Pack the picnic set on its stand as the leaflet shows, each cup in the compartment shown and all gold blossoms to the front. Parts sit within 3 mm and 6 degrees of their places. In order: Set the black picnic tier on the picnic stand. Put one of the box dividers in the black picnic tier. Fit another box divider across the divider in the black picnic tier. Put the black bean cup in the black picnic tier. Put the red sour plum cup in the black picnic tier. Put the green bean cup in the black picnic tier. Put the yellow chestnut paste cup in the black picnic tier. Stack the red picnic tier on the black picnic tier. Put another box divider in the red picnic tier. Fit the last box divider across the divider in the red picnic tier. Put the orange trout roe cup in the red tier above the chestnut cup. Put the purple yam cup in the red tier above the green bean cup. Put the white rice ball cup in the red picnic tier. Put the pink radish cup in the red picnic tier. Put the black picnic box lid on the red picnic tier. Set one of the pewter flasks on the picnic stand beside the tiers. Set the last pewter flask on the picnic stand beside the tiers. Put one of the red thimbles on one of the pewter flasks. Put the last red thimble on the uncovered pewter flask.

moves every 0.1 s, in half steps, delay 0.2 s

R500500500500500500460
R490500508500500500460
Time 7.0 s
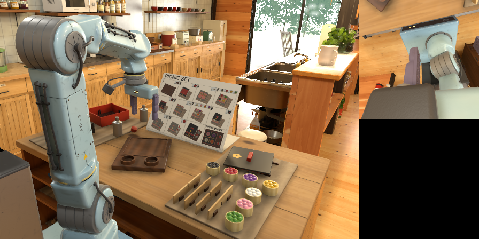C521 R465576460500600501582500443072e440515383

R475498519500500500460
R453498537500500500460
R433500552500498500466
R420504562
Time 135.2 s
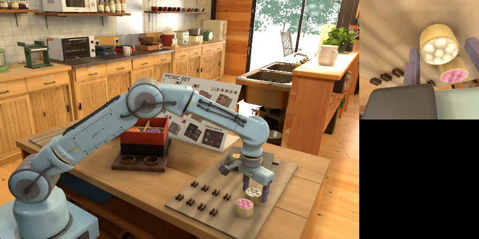C521 R554632439501600500558500419061e477556435

R500500500
R500500500500500500486
hold
hold
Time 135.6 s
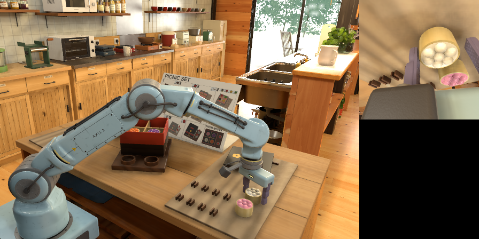C521 R555633439501600500558500419061e477556435

hold
hold
R500500500500500500497
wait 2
R498482502
R496460504
R488432512
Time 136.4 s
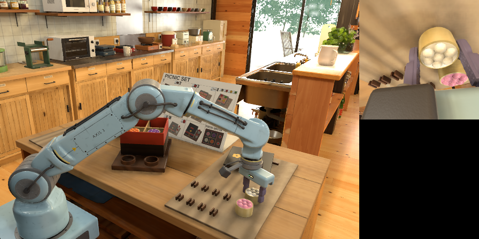C521 R555633439501600500558500419049e477556435

R477416523500498500500
R463412539
R449426549
R438438558500498502500
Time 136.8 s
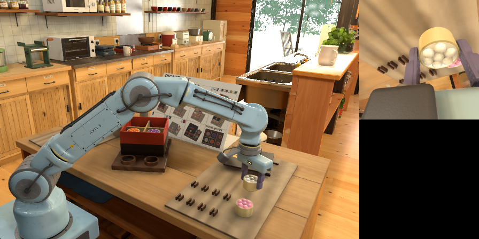C521 R552619442501600500559500419049e472550437

R434448562
R430458566500498500500e440452516
R428466568500498500500
R426470572500498500500
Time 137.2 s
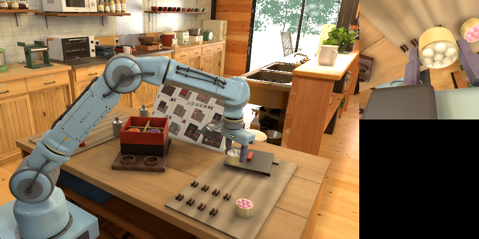C521 R539605454500600500560500420049e459538442

R426476572
R424480572500496500500
R424482574
R424486574500498502500
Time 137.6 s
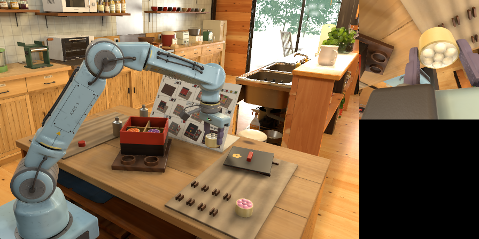C521 R522598469501600500561500420049e446529445

R424488572500498502500
R424492574
R424494574500498500500
R422496574500496500500
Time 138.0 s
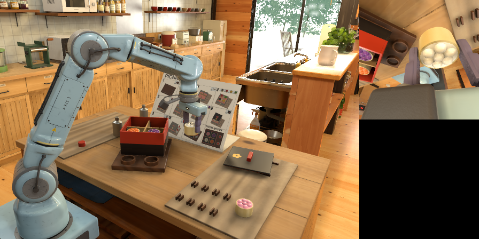C521 R505595485501600501562500422049e435524449

R424496572
R424500572
R424502574500498500500
R422504574
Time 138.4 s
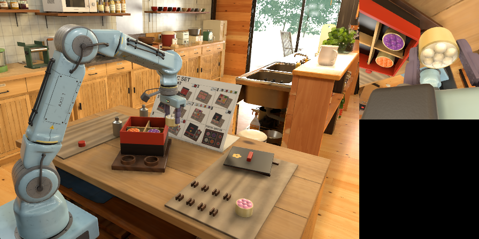C521 R488594501501600501564500423049e426522452

R426506572500498500500
R424510574500496502500
R426514572
R432516566
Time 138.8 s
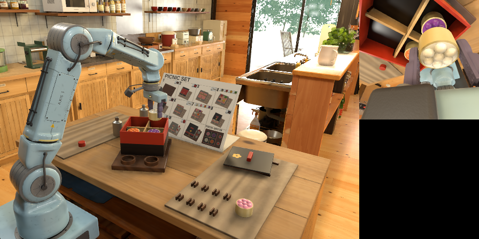C521 R471595518501600501565500424049e421521456

R440518558
R459518541
R475516525
R490508510
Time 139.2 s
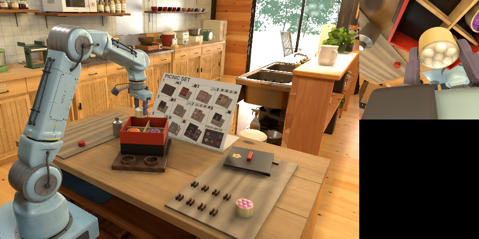C521 R456599532500600501565500424049e419523463

R496504504
hold
hold
R502512498
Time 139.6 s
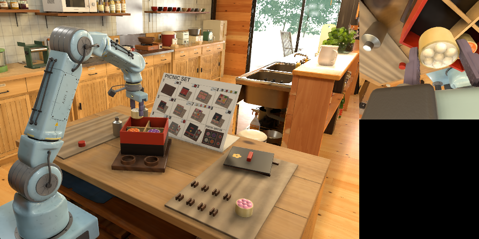C521 R452601536500600501565501424049e419524466

R502528500502500498500
R502542500
R500548500
R500546500
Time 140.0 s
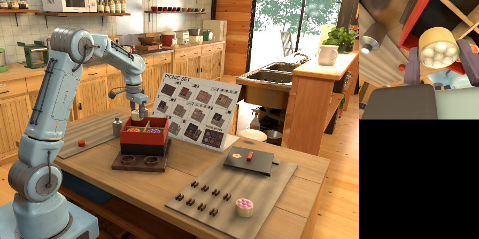C521 R452604536500600501565501424049e419524466

R500536500
R500524500
R500516500500500500504
hold
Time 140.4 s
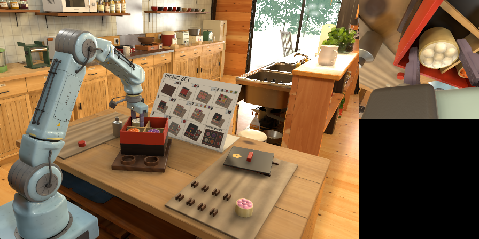C521 R452614536500600502566501424049e422526469

hold
hold
hold
hold
hold
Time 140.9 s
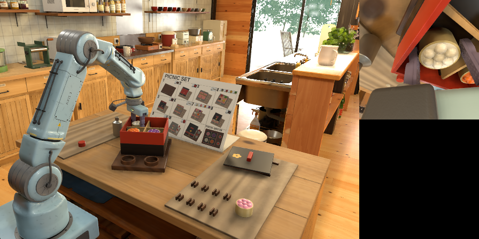C521 R452616536500600502566501424053e422527470

R498486500
R498468502
R498444500
R504432492500500500508
R525440467
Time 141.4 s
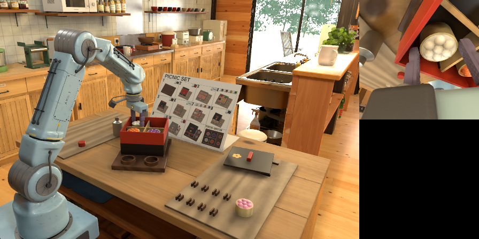C521 R452611536500600502565501424053e421526468

R548458443
R558474430
R562484424498502500500
R564492420
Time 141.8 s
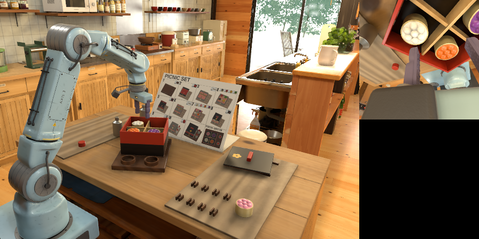C521 R459599527501600502566501424061e419522461

R566496420500502500500
R564496422500502500500
R564500420
R566502418500502500500
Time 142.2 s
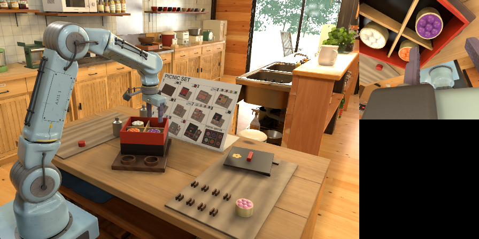C521 R475597508501600501564501423061e421520452

R566502420500504500500
R566504420
R566506420e531506479
R566508420500502500500
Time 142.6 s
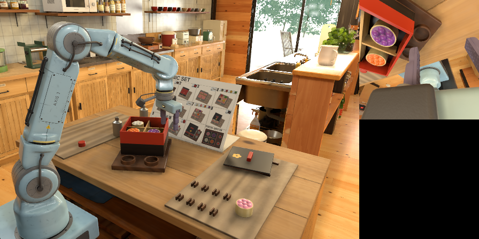C521 R490598490501600501563501422061e425520448

R566510420500504500500
R564512422
R564512422498502500500
R566514420
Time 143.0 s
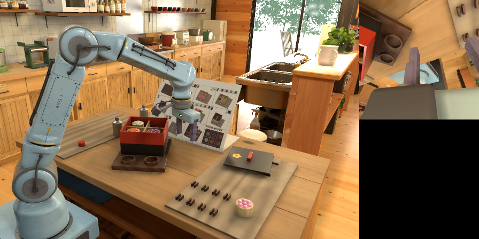C521 R505600472500600501562501421061e433523444

R566516420500502498500
R564518422500504498500
R564520422
R564526424500502500500
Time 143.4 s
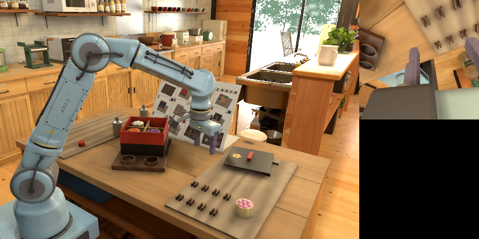C521 R518603457501600500561500420061e440526441

R562528424500502500500
R562534426
R560540428500502498500
R552544435
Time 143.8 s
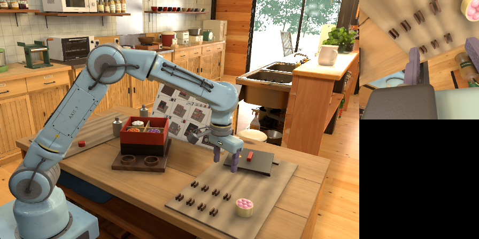C521 R532608440501600500559500419061e452532436

R541544449500502500500
R529538467
R515528480
R504514492
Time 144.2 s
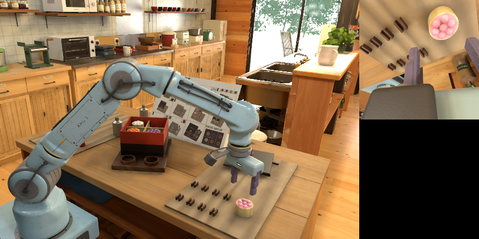C521 R543618427500600500558500419061e464541431

hold
hold
hold
R502514500
R502528500
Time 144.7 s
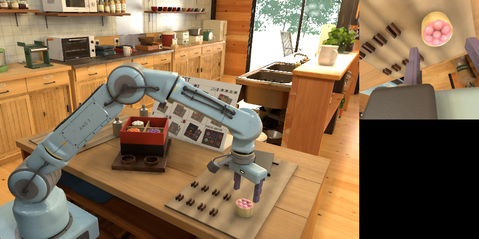C521 R544621425501600500558500419061e466544430

R500538498
R500540498
R502536498
R502528498
